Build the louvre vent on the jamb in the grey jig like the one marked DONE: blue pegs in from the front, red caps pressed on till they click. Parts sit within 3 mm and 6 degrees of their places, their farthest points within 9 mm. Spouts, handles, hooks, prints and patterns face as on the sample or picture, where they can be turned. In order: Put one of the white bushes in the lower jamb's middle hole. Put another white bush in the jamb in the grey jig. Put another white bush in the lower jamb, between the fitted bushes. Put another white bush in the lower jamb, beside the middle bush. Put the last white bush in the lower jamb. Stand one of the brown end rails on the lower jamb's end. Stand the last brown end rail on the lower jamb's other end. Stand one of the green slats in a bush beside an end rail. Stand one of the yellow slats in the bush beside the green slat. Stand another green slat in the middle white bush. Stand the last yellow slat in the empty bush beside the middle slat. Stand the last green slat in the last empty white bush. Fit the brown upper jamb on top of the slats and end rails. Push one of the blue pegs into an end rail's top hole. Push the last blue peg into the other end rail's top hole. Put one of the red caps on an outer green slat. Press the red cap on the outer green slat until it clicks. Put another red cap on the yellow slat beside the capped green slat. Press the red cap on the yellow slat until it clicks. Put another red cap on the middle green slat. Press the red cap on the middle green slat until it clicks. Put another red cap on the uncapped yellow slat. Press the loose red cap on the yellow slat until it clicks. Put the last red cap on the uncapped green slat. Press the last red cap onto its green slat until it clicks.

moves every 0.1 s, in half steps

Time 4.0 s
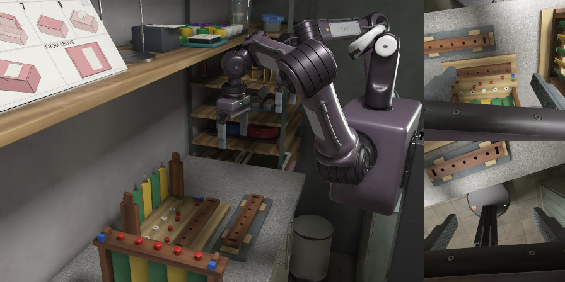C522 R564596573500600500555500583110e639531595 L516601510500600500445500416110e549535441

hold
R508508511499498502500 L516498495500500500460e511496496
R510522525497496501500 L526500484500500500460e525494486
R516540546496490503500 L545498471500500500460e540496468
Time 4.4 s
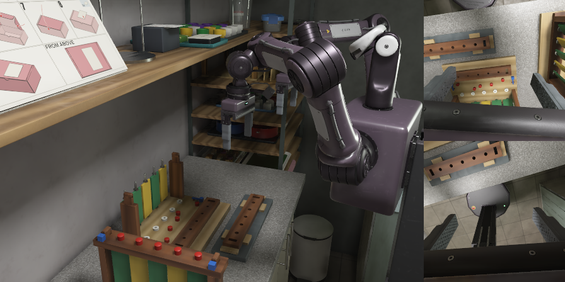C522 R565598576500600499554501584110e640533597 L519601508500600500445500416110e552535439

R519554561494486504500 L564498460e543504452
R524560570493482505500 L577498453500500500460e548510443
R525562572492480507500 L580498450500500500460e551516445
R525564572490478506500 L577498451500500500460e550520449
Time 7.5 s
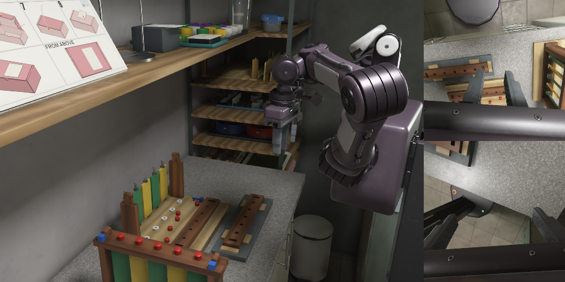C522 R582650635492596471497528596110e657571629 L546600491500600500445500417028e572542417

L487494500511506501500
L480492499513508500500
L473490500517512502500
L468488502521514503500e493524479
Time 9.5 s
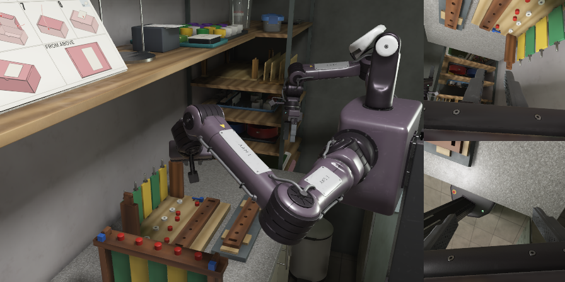C522 R582650634492596472497528596110e657571629 L486619510501566575400501501028e535597407

L472588584498534535500e435542559
L481590589492536539500e438530568
L492592590490538539500e439526575
L499590589486540542500e443516579
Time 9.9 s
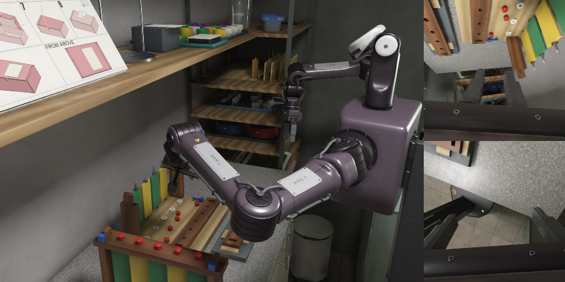C522 R582650634492596472497528596110e657571629 L480637528504569572406478526028e522604421

L502588581482542545500e449506582
L502584572480544546500e453500586
L502580563477544547500e460492585
L500572554474544548500e468488583
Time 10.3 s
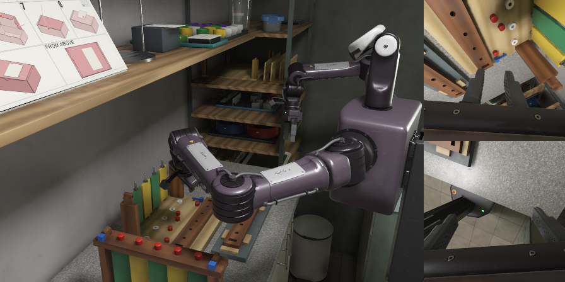C522 R582650635492596472497528596110e658571629 L480659547500581558436455563028e512604439

L494564544474544549500e474482581
L488554534472542549500e481476575
L481544524471540546500e484476577
L476536517472540544500e490476571
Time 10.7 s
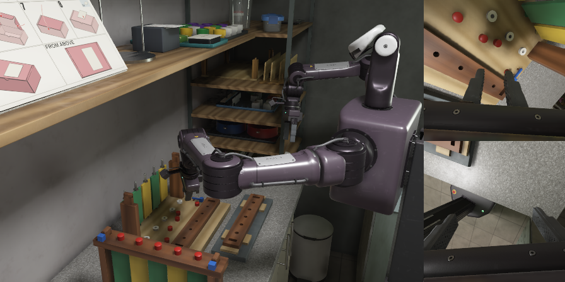C522 R582650635492596472497528596110e658571629 L477672556486590541479456587028e507600455

L471526510473538542500e492474565
L468516506473534540500e498470559
L465508503474530539500e500474554
L464500500476526535500e502476550
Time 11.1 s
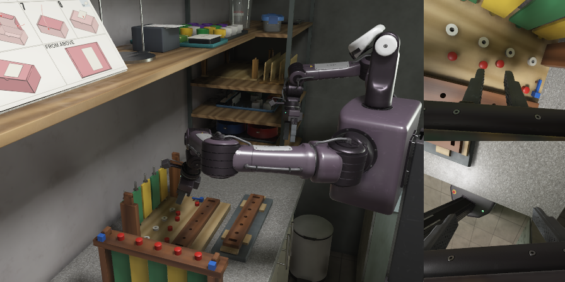C522 R582650635492596472497528596110e658571629 L470677558467590528515475596028e507593467

L467496499479522530500e504480542
L472494498481518524500e505484536
L477492497485514522500e506484529
L481490497489512517500
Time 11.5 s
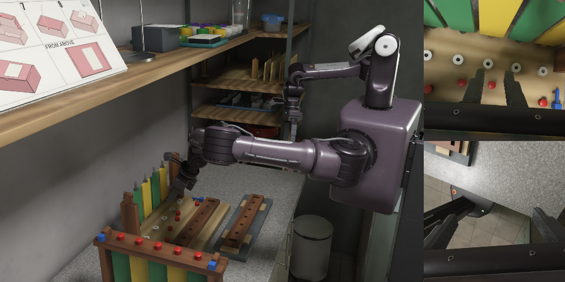C522 R582650635492596471497528596110e658571629 L463676558453586521532494594028e508589474

L488494497493508510500
L493496496496504505500
hold
hold
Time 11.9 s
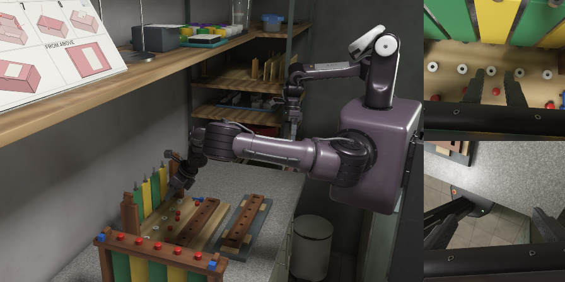C522 R582650635492596471497528596110e658571629 L461675558450584520537500593028e508588476

L502500496
R502498496500506500500 L496512498
R502498496500512500500 L490528497
R501498498500522500500 L482552500499498502500
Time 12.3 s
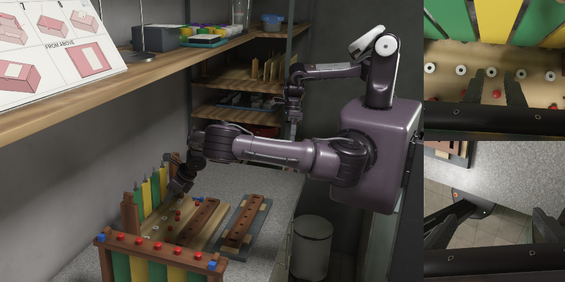C522 R582650635490596472503528596110e659572629 L459679559449584520536500593028e508589477

R499496497500530500500 L475572501
R499498497500534500500 L478572500
R501498498500536500500e521526503 L483558498502500501500
R501496498502534501500 L492544498
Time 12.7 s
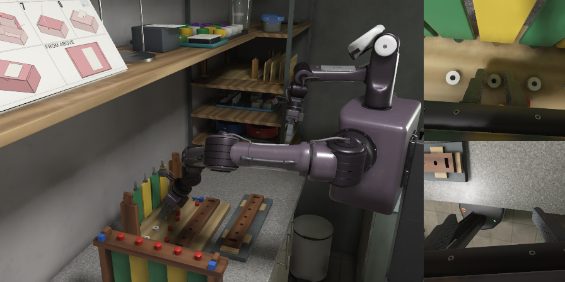C522 R582650635483595476529528592110e664577629 L454694559449584519536501593028e508598482

R504498497500532500500 L499530497
R502498496500520500500 L502514496
hold
hold
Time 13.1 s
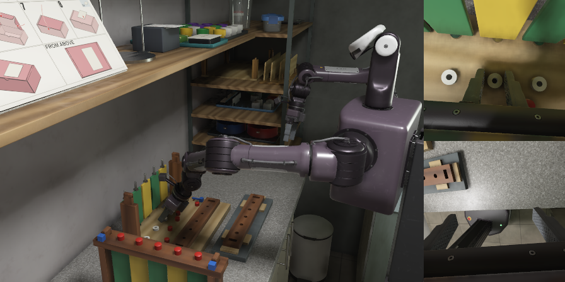C522 R582650635480596478539528587110e667580629 L454697559449584519536500593028e509601483

L499498497500500500472
hold
hold
hold
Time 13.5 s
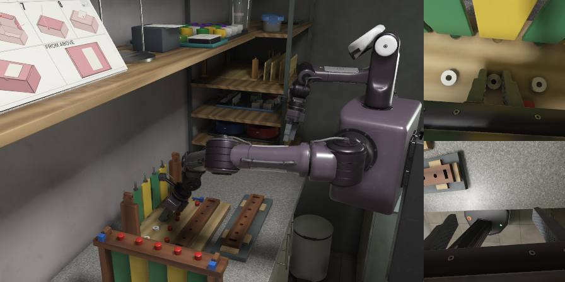C522 R582650635481596478539528588110e667580629 L454697560449584519536501593021e509601483

hold
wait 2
R502498496500506500500
R502498496500510500500
hold
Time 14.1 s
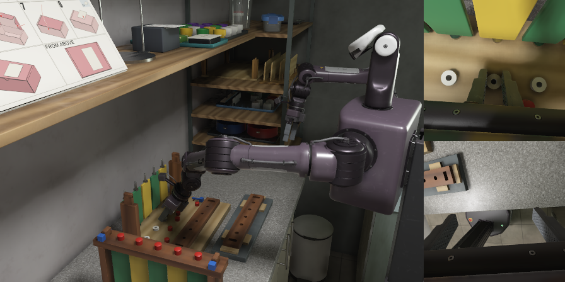C522 R582650635480595478542528586110e668581629 L454697560449584519536500593021e509601483

R502498496500502500500
hold
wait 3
L501498494
hold
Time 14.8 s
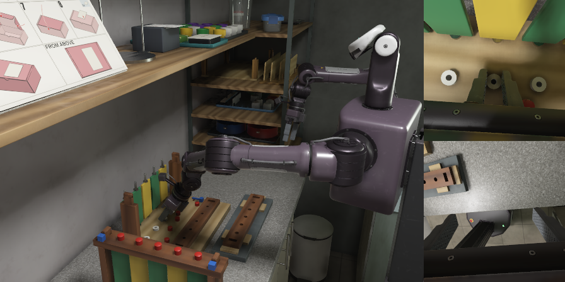C522 R582650635479595478543529585110e668581629 L454697560449584519536500593021e509601483

hold
L500484496
L503468495
L514454494
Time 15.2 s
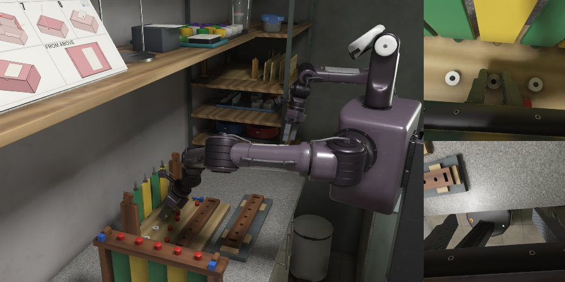C522 R582650635480595478543529586110e668581629 L455693559449584519536501593021e508599482

L534452494501502498500
L562466497500504500500e498474490
L587484496500504500500e498482495
L598494495500504500500e500490496
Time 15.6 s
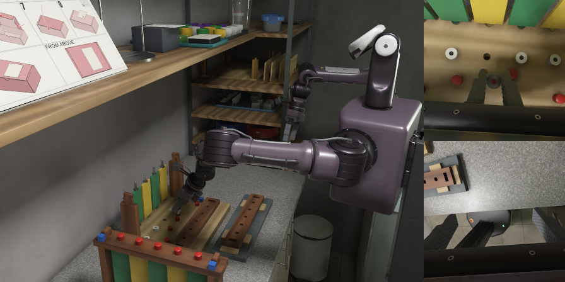C522 R582650635479595478543529586110e668581629 L470687559449584521538500592021e508593478

L600494496500504500500
L600494496500506500500
L599494493500506500500
L601494494501504498500
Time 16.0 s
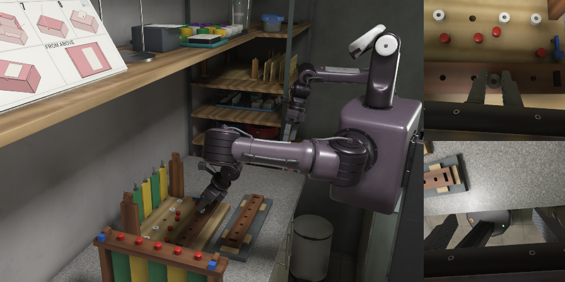C522 R582650635480595478543529586110e668581629 L492685558450583523542500591021e508592478

L603494495501504498500e505500531
L601494494498504499500e509498540
L599492493498504499500e511500546
L600492496500504500500e518486558
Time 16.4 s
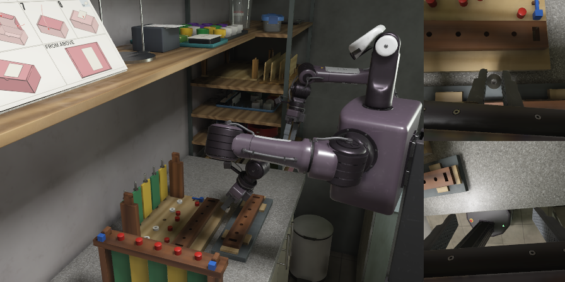C522 R582650635480595478543529586110e668581629 L512684558451584524545500590021e509592485

L596496496500504500500e530464575
L576504495e534466572
L550514493e530480557
L525518494500502500500e519490534
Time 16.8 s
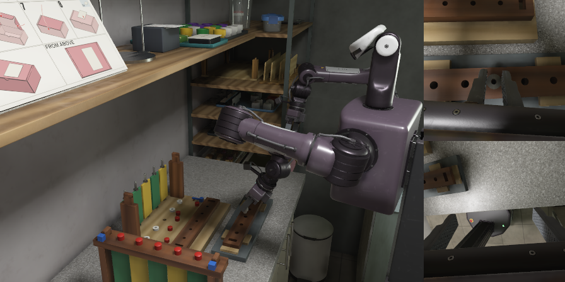C522 R582650635479595478543529586110e668581629 L529686557451584525546500589021e516585500

L506518496e511496519
L499512497
L501506498
hold
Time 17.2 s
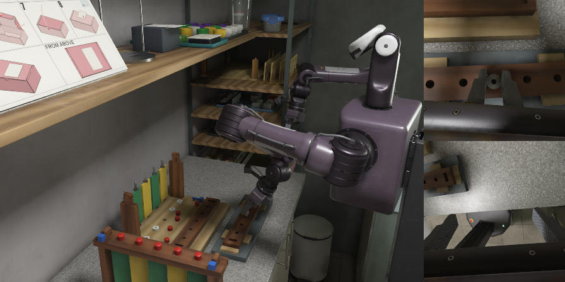C522 R582650635480596478543529586110e668580629 L529688557452584526547500588021e517585503

hold
hold
hold
L498504499
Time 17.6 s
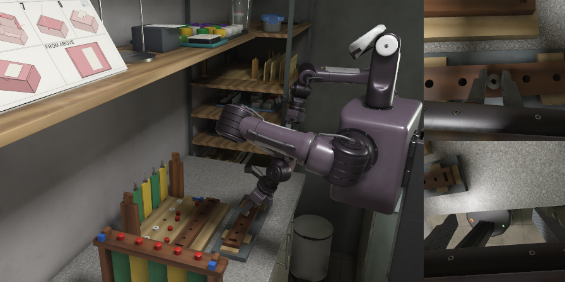C522 R582650635479595478543529586110e668581629 L530688558452584526547500588021e517585503

L499508502
L499512502
L500514500
L502514496
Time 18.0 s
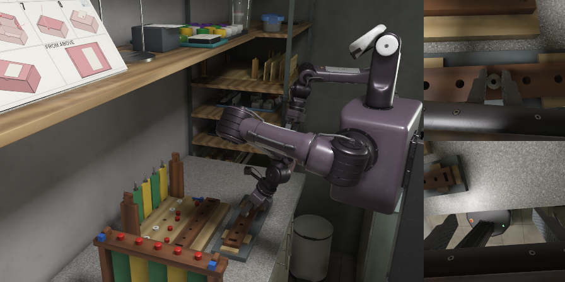C522 R582650635479595478543529586110e668580629 L529690558451583526547500588021e517587503

L502518496
L502520496
L500516496
hold
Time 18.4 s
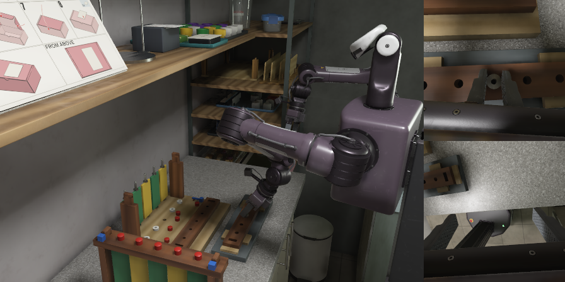C522 R582650635479595478543529586110e667580629 L529692558451583526547500588021e518588504

hold
L500516496
L500520496
L503522495
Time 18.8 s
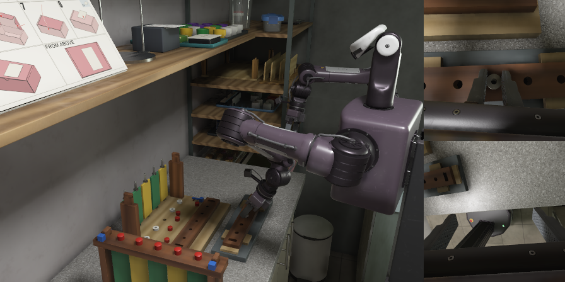C522 R582650635479595478543529586110e667580629 L529693559451583526547500588020e517588504

L503522495
L503516495
L503510495
L503504495
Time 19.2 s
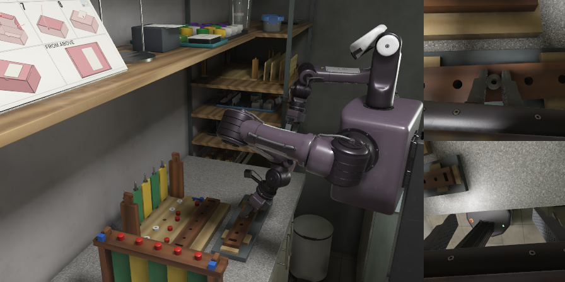C522 R582650635479595478543529586110e667580629 L529693558451583526547500588020e518589504

L503500495499500497510
L503500495499500497508
hold
hold
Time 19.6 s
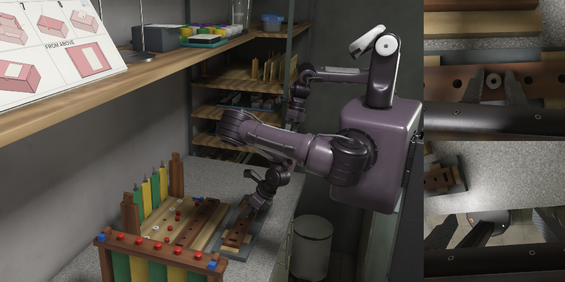C522 R582650635479595478543529586110e668581629 L529693558452584526547500588030e517589504

hold
hold
hold
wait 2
L499484497
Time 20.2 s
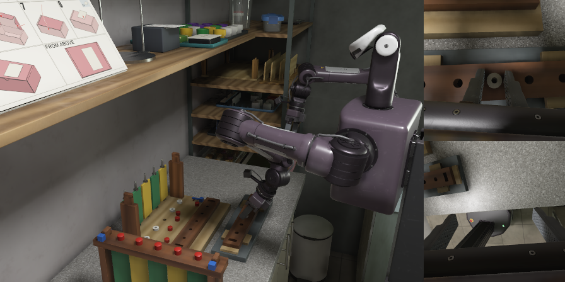C522 R582650635479595478543529586110e668581629 L529693558452584526547500588028e517589504

L495468496500498500500
L478466489501496503500
L456470481501496503500
L431484473502496501500e477478442
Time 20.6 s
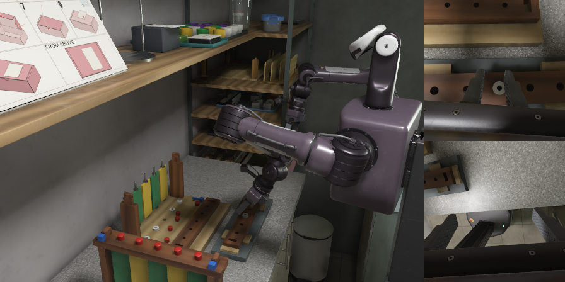C522 R582650635479595478543529586110e668581629 L524687556450583525545500589028e515584498

L411498468502494501500
L402502463501494503500
L402502463501494503500e476510421
L404502464502494501500e478524418
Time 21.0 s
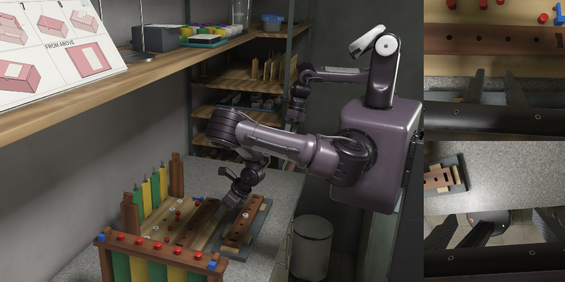C522 R582650635480595478543529586110e668581629 L503687549448582523541500591028e510583482

L404504464502494501500e482534420
L404502464501492503500e489530432
L404502464501492503500e495528437
L402502463501494503500e497524447
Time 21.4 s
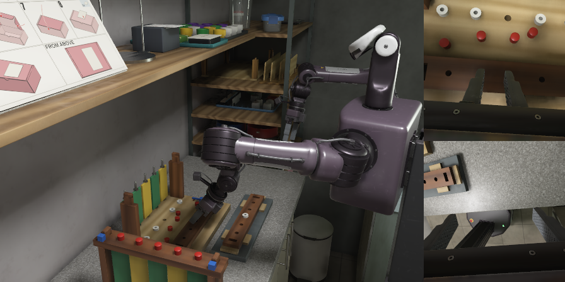C522 R582650635479595478543529586110e668581629 L481688542446582520535500594028e507589465

L402504463501494503500
L404502464501494503500e502516468
L406502465501494503500e502524472
L408502466502494501500
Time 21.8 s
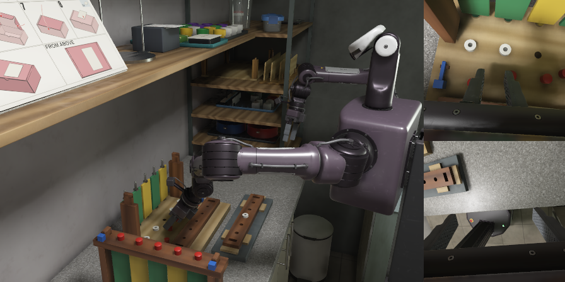C522 R582650635480595478543529585110e668581629 L459689534444581518531500595028e507593456

L413502468502496501500
L435502475
L461500483501498503500
L484498492
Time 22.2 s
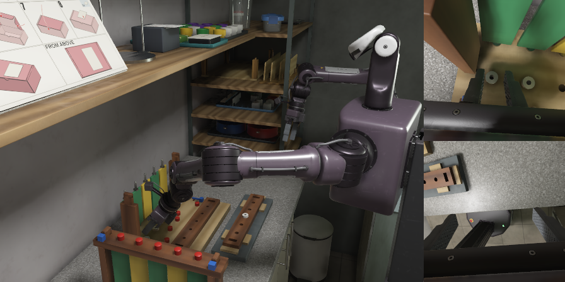C522 R582650635480596479543528586110e668581629 L444689529443580517529500596028e508595455

hold
hold
hold
R501498498 L501498498
hold
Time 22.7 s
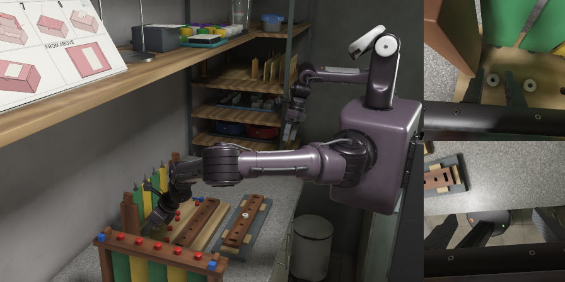C522 R582650635480595478543529586110e668581629 L444689529442580517528500596028e508595455

hold
L503498499
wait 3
L498506499
L495514497
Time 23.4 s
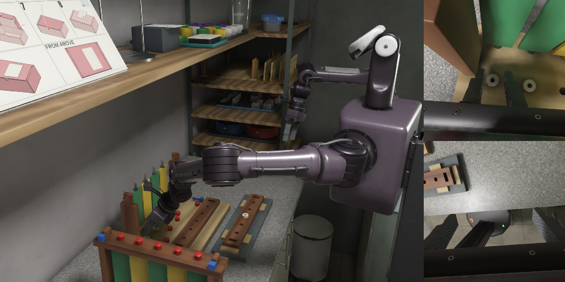C522 R582650635480595478543529586110e668581629 L443690529442580517528500596028e507595456

L495524496
L497530496
L497526496
L501518498
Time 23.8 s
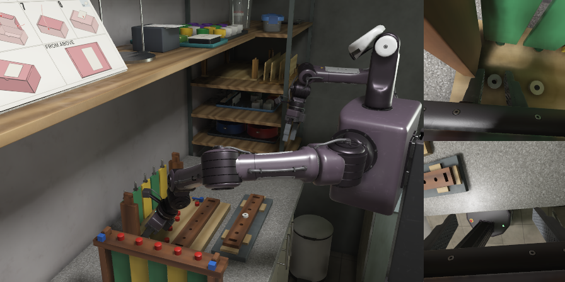C522 R582650635480595478543529586110e668581629 L442696528443580517528500596028e507598457

L501508498
hold
hold
L503498499500500500472
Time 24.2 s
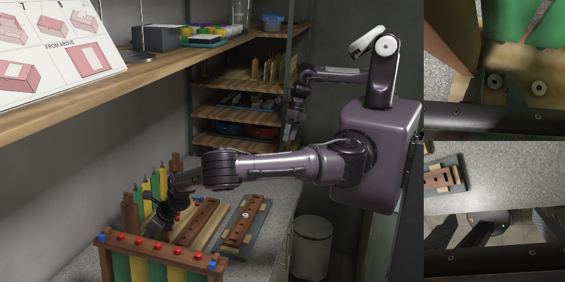C522 R582650635480595478543529586110e668581629 L442697528442580517528500596028e507599458

hold
hold
L502498496
hold
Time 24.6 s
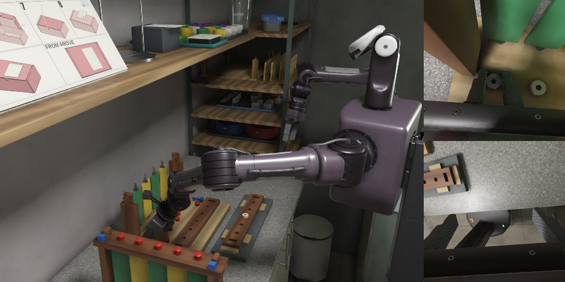C522 R582650635480595478543529586110e668581629 L442697529442580517528500596021e507599458

hold
hold
hold
L501484498
L504468497
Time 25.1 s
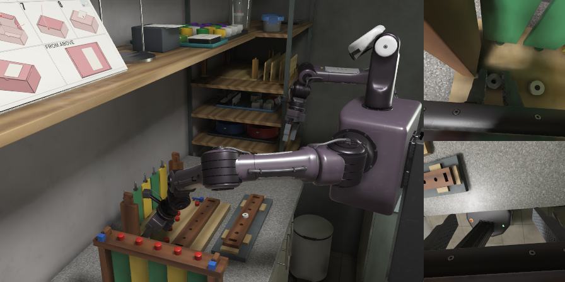C522 R582650635480595478543529586110e668581629 L442696529442580517528500596021e507598457

L516454499e499478493
L534452499500498500500e502472492
L563466500
L588484503500498500500
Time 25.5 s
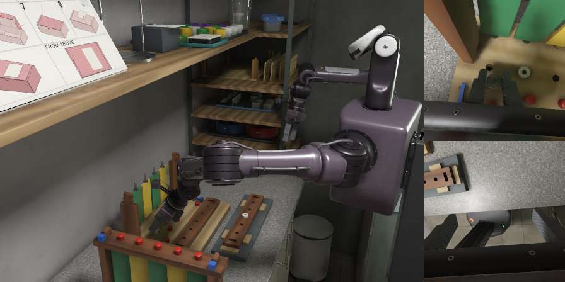C522 R582650635480595478543529586110e668581629 L453687529442580516528500596021e508593453

L598492504500496500500
L601494503500496500500
L604494502500496500500
L603494504498496499500e497498530
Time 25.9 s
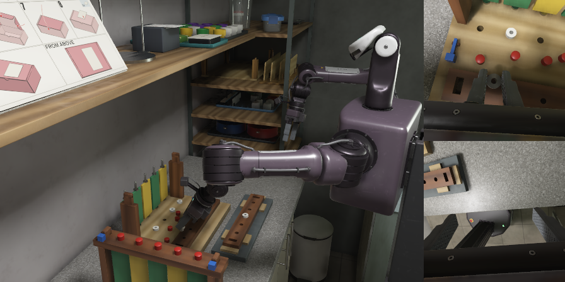C522 R582650635480595478543529586110e668581629 L476685530442580515525500597021e508593453

L603494504498496499500e495498542
L603494504500496500500e496500549
L604494502500496500500
L603494504e500490582
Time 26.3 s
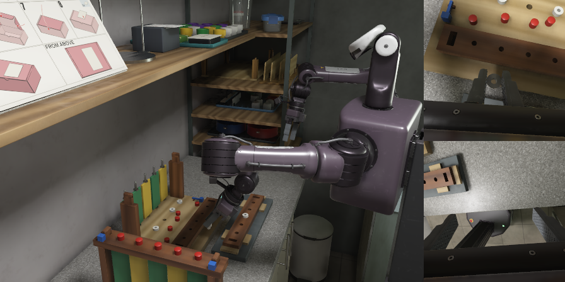C522 R582650635480595478543529586110e668581629 L498684531441580514522500597021e507593463

L602494506e508470606
L597496503500496500500e520458619
L578504500e528464607
L554512500e528478583
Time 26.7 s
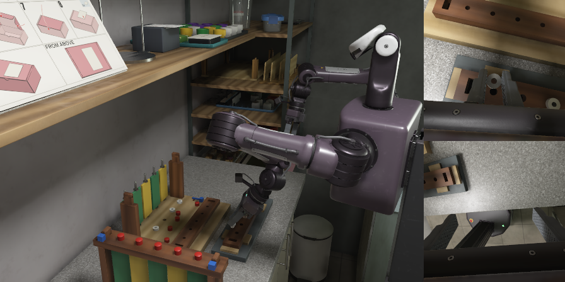C522 R582650636480595478543529585110e668581629 L517684533441580513521500598021e511585487

L529518496e518492549
L509518495e509496522
L500514496e505494512
L499506497e506492510
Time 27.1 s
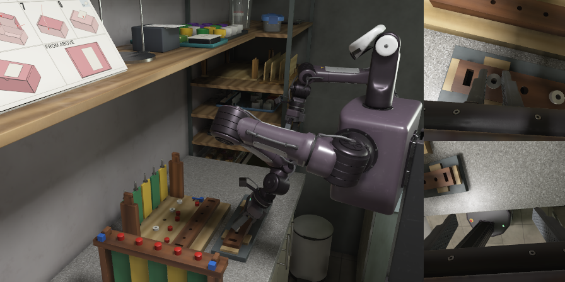C522 R582650635480596479543528586110e668580629 L519688532441580513521500598021e514584495

L503502499e504494506
hold
hold
hold
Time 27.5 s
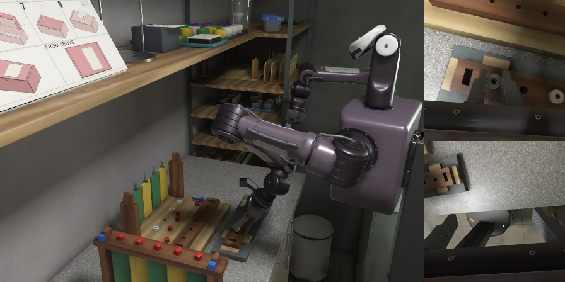C522 R582650635479595478543529585110e668581629 L520688533441580513521500598021e514583496

hold
hold
L500504496500498500500e501498503
L502510496e505496512
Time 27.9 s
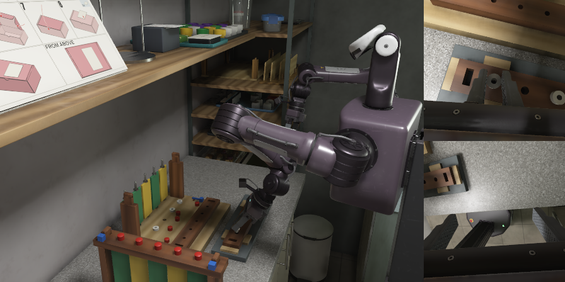C522 R582650635480595478543529586110e668581629 L519689532441580512520500598021e514583496

L502512496e508494515
L502512496e507494512
L502514496e503502508
L502518496
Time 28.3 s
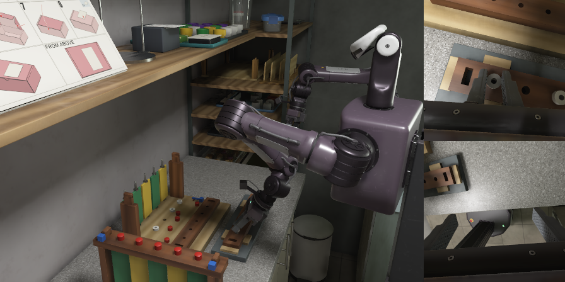C522 R582650635479595478543529586110e668581629 L519690532440579512520500598021e516581499

hold
hold
L500516496
hold
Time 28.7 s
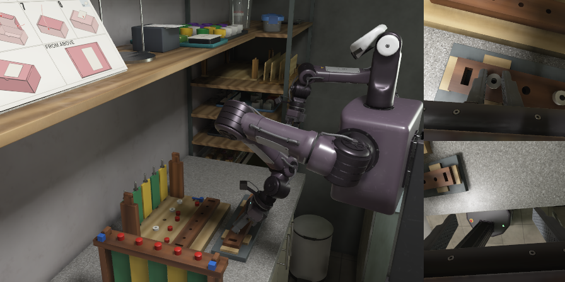C522 R582650635479595478543529586110e667580629 L519690532440579512520500598021e516582500

hold
L502516496499504497500
L502516496499508497500
L504516497500514496500
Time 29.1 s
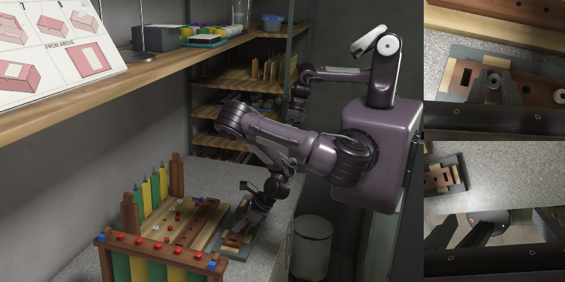C522 R582650635479595478543529586110e667580629 L519691533441579515525500597021e516582499

L504514497500520496500
L504514497499518497500
L504514497497512496500e488512479
Le489514481
